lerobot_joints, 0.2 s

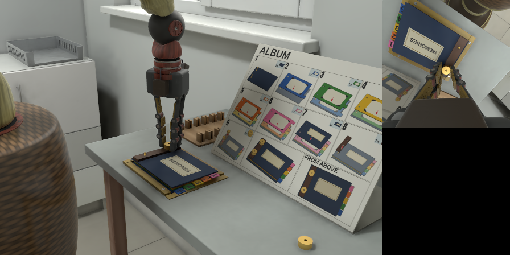R joints 6 8 45 106 0 22 146, 454 -40 44, 0 0 -100, -46 89 0, 22. Torso joints 197. Base. Camera -108 -814 452, 59 72 -37, 77 -63 0
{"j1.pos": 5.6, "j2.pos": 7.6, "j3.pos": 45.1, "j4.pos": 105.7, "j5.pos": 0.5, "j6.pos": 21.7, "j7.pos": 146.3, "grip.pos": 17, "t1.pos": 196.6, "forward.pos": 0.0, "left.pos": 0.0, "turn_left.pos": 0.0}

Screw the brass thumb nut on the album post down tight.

{"j1.pos": 5.6, "j2.pos": 7.8, "j3.pos": 45.0, "j4.pos": 105.6, "j5.pos": 0.5, "j6.pos": 21.5, "j7.pos": 167.3, "grip.pos": 26, "t1.pos": 196.5, "forward.pos": 0.0, "left.pos": 0.0, "turn_left.pos": 0.0}
